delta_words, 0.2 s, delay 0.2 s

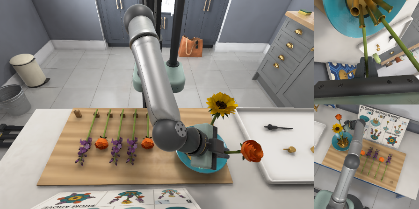R 211 432 219, 79 60 11, 16 -37 92, 6. Camera 593, 2 72 69, 100 -3 0

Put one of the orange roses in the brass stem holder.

R right 10 down 1 tipnear 3 ccw 2 tipright 3 close 6
